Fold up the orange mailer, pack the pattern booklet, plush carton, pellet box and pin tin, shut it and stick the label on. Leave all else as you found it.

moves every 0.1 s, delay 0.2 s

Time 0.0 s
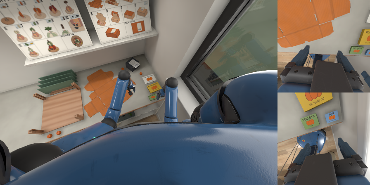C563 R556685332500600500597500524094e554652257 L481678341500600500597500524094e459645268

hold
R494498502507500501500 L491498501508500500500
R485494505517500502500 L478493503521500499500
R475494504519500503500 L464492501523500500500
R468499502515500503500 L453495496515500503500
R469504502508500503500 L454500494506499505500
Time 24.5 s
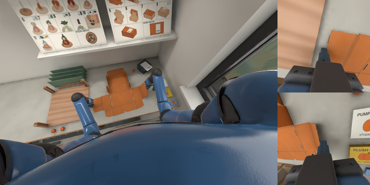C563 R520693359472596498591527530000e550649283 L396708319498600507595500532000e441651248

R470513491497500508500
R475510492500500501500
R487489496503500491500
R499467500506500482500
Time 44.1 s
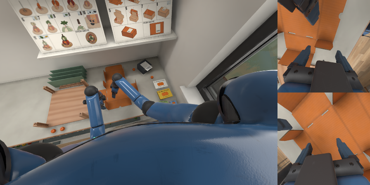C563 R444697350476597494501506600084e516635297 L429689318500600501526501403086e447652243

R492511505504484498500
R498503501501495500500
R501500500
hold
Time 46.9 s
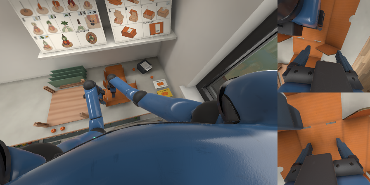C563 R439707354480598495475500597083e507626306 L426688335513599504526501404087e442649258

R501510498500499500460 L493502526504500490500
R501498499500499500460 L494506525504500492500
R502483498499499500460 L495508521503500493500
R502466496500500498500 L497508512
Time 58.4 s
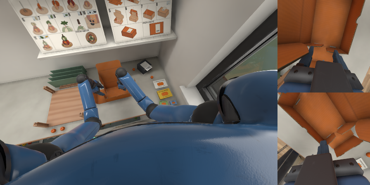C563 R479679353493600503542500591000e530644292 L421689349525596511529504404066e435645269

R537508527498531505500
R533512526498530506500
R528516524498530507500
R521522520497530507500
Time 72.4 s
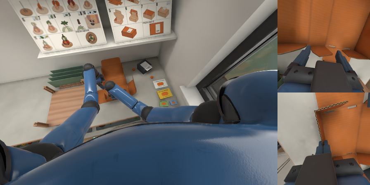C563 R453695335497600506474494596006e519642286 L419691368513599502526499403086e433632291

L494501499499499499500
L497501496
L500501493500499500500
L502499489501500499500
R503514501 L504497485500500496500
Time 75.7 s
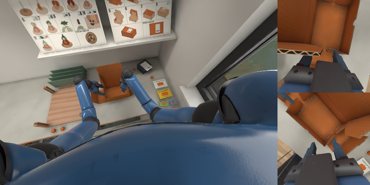C563 R481671353475596513549501587056e537647286 L423689350539591515528503404066e433644270

R541502528495529512500
R541508529494528512500
R538515528494528512500
R530522526494527512500
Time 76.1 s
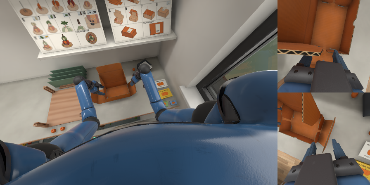C563 R498671363465592518577517561056e545649285 L422689350539591515528503404066e433644270

R518529522494523510500
R499537511496513506500
R483541500499504502500
R478530495
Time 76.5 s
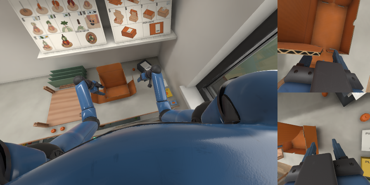C563 R509681373458587524589536527056e548649283 L422689350539591515528503404066e433644270

R479515495499500501500
R479505496
R479500496499499502500
R478498496497498503500
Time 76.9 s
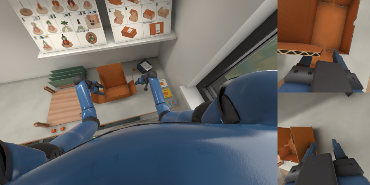C563 R501691371456587523589538525056e548650282 L423689350539591515528503404066e433644270

R478499495496498505500
R477501495496499506500
R475504494496499505500
R476506494498499501500
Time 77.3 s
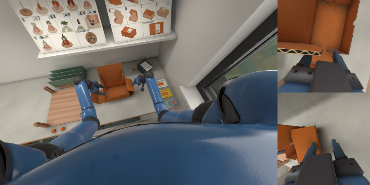C563 R491689369449584519585546525055e546649283 L422689350539591515528504404066e432644270

R477507495501500496476
R480505495505501493500
R482501496508503492500
R483498496510503492500
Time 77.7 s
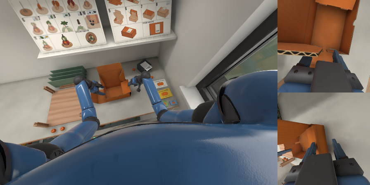C563 R482689366451584521586544525048e544649282 L423689350539591514528503404066e433644270

R485498496511503492500 L503516496498500501494
R489501498513503488500 L503516495497500500500
R495506500513502484500 L503516493
R498505501507501489500 L503515494497500500500
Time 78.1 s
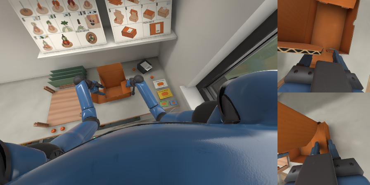C563 R476688364464585538592527527032e543650277 L423689349539591514528502404063e433644270

R499503501502500496500
hold
hold
hold
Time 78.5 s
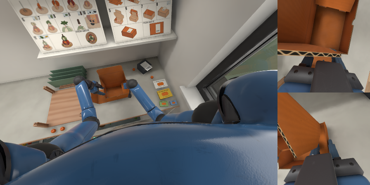C563 R476689363473585544595516528032e542650276 L423690349540591513529501404058e433644270

hold
R499509501502500491500
R499517501504500484500
R501521501503500488500
R504522502
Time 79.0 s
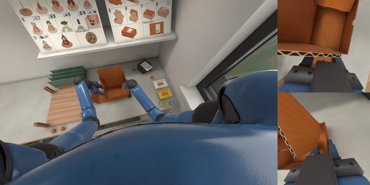C563 R475691364479586546596508528033e539650277 L423690349540591513529502404058e433644270

R506518503501500495500
R507517503502500492500
R508515502502500491500
R509511503501501492500
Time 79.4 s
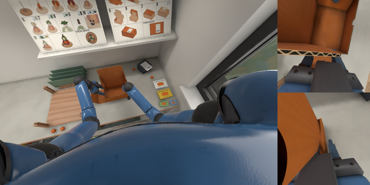C563 R477698364488586549596497528033e538649277 L423690349540591513529502404058e433644270

R509506503501501494500
R510502504501500496500
R508502503500500497500
R506503503
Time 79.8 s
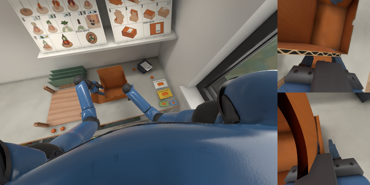C563 R480701365496586551595488528034e538649278 L423690349540591513529502404058e433644270

R503510502
R503517502
R503519502
R504521502
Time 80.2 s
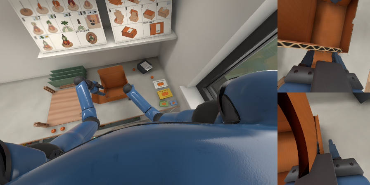C563 R480702365496586552595487528033e538649278 L423690349540591513529501404059e433644270

hold
hold
R503517503
hold
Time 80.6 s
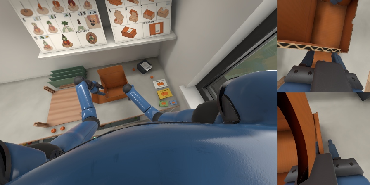C563 R480704365497587549595487528032e537649280 L423690350540591513529501404058e433644271

hold
R505517504504500496500
R506517505505500494500
R505518505 L502513497
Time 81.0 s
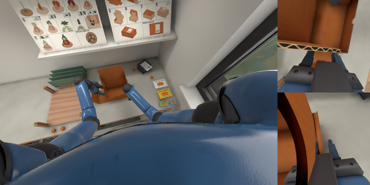C563 R481704365499587549595485528033e537649280 L423690350540591513529501404058e433644271

R504518504
R504518504504501498500 L502513497498501501500
hold
hold
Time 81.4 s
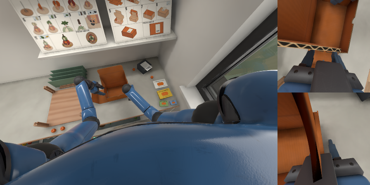C563 R481704366500587550594483529033e536649280 L423690350539591513529501404057e433644271

R497514502501501508478
R491510500499501517500 L502511497
R493508501500501513500 L502501497
L501491497498498500460
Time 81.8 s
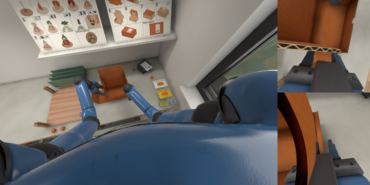C563 R478704364487588545596499529025e539649278 L423690348539591512528500404058e433644270

L492487498497486500460
L480490496495473499460
L473496494494467497460
R500509502503501501496 L469500493494466496500
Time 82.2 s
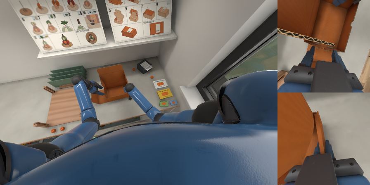C563 R478704364486588545596500529014e539650278 L418685346537591518554495416051e433645267

L469503492494466495468
L469504493494466494500
L468504493495466493500
L469504493496467493500
